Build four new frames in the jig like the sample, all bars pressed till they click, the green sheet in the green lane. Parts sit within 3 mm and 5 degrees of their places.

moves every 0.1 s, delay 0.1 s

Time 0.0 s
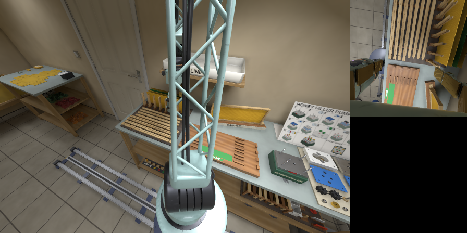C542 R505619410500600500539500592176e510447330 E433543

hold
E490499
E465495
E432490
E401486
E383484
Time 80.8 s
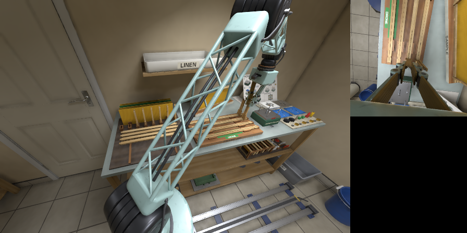C537 R642611440500600501475499597021e561494359 E394537

R501511500
R500512500
R500512500
hold
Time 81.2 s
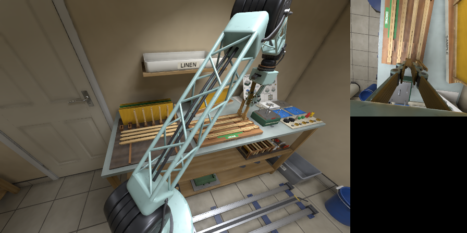C537 R642611440500600501475499597021e562494360 E394537

hold
R500506500
R500501500500500500513
R500500500
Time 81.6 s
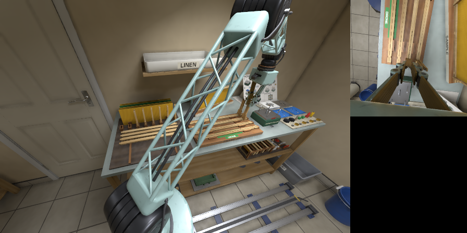C537 R642611440500600501475499597021e561493359 E394537

hold
hold
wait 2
R500489500
R499478500
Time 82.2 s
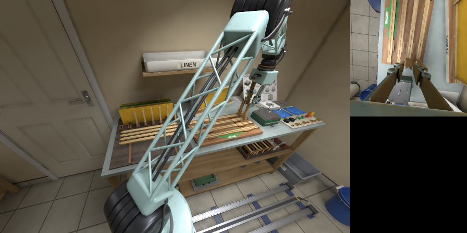C537 R642611439500600501475499597034e561493359 E394537

R496474499
R490481498
R476488494
R461491491500500499500
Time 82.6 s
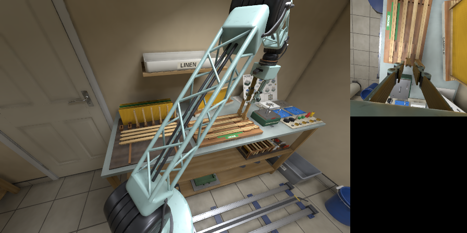C537 R640603439500600501475499597034e558490357 E394537

R449496488500500498500
R444499487500500498500
R443501487500500499500
R443501487500500499500
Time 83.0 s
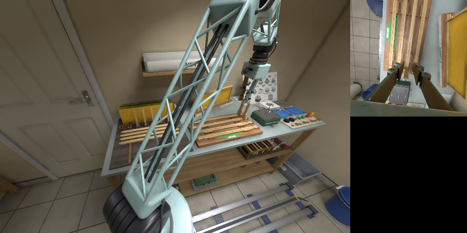C537 R621601435503600502475499597034e544477350 E394537

R443500487499500499500
R443500487
R443500487499500500500
R444500487499500500500
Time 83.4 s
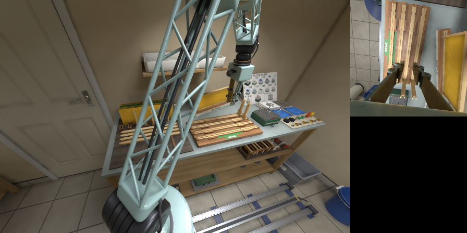C537 R600601430506600503475499597034e528465342 E394537

R443499487500500500500
R444500488500500500500
R443500487499500500500
R443500487499500500500
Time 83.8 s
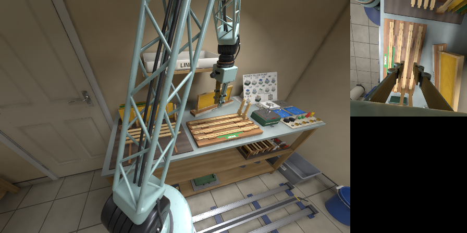C537 R574602424509600503475499597034e513457334 E394537

R443501487499500500500
R444500487500500500500
R443501488500500500500
R443501487
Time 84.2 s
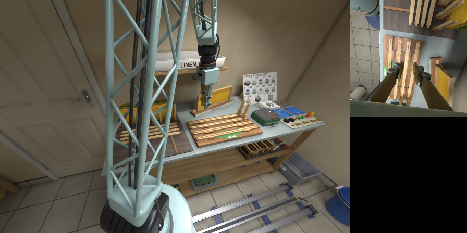C537 R550602418512599504475500597034e500452326 E394537

R443501488499500501500
R443501488499500500500
R443500488
R443501488500500501500
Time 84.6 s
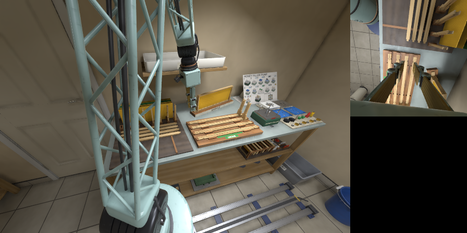C537 R526602413515599504475500597034e488448318 E394537

R443500489500499501500
R442501488500499501500
R443501488499500501500
R443501488499500501500
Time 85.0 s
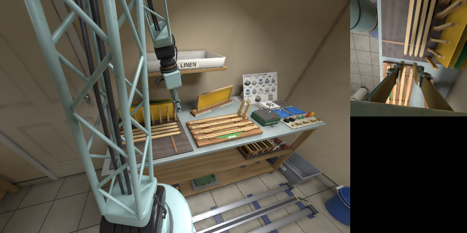C537 R503603407518598505474500597034e480446311 E394537

R442502490499500501500
R442501490500500501500
R442501493500500501500
R442501496
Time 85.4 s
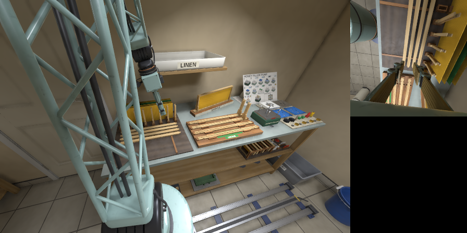C537 R479603402521598506474500597034e473445307 E394537

R442502504499500502500
R442502511
R444501520
R447501526499500504500
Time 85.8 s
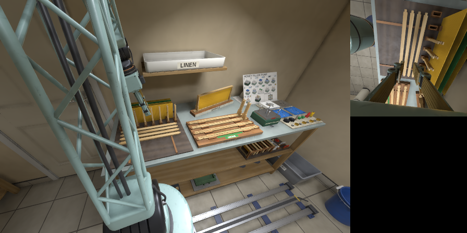C537 R455603403523597506474500597034e465446311 E394537

R453502530499500505500
R459502531499500505500
R468503528
R475503524500500504500
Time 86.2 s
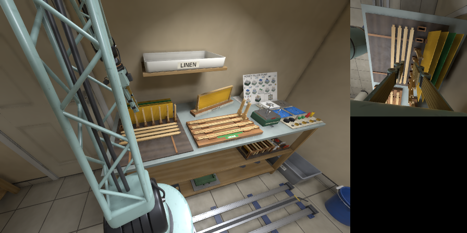C537 R436604413520598504474501597034e457450323 E394537

R484505517
R491504511
R496503506
hold
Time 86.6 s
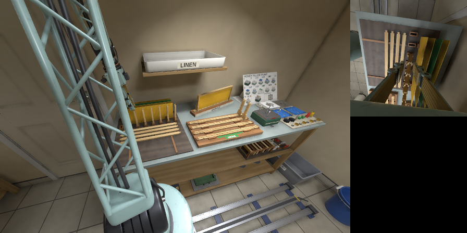C537 R428605420518598504475501597034e453453330 E394537

R500500501
hold
hold
hold
